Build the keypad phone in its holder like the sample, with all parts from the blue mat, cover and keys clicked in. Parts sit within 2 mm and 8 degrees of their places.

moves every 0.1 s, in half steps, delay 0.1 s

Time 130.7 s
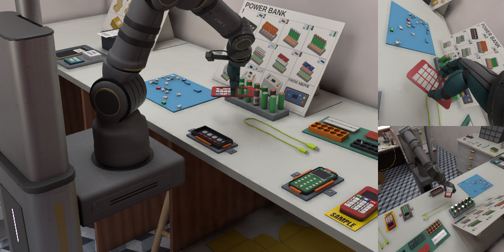C526 R530632587500600500508500600045t513511605i518568605m503568605e483546513

R567500369500460502500
R567500367500460502500
R567500367498460500500
R567502367498460500500
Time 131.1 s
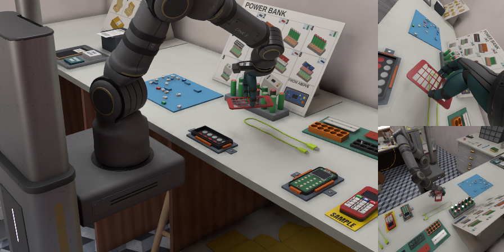C526 R540632567500600501486499599045t513511605i518568605m503568605e488550504

R569502370498462500500
R569502370498462502500
R569502370498462502500
R566504371498460500500
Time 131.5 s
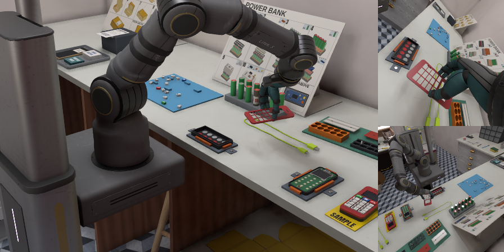C526 R550632547500600501466499594045t513511605i518568605m503568605e495556496

R564508373498462500500
R561516380498464500500
R555526392498468502500
R545538412498474500500
